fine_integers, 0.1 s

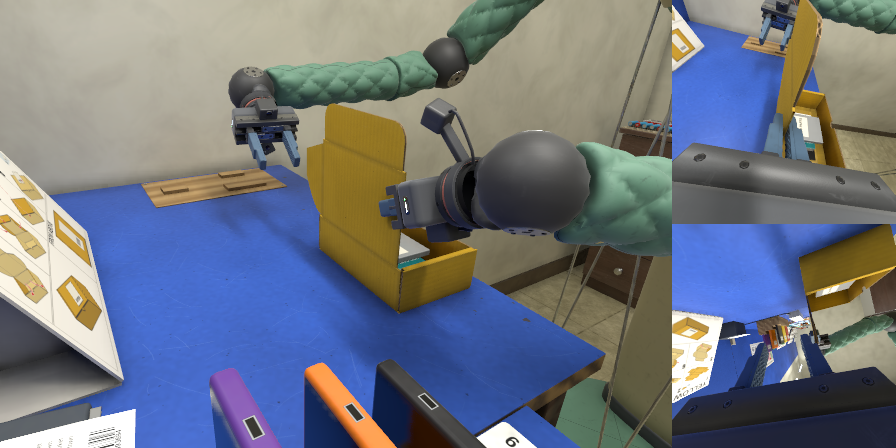R 822 -204 947, -4 91 -42, -100 -4 1, 46. L 729 36 944, 13 -90 -42, -99 -15 0, 6. Base. Camera 979 498 1145, -32 -86 -40, -94 34 3
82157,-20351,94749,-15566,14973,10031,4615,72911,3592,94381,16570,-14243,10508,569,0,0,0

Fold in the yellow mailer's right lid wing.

81891,-20435,94842,-15596,14956,9926,4615,72709,3434,94394,16582,-14293,10569,3,19,9,14
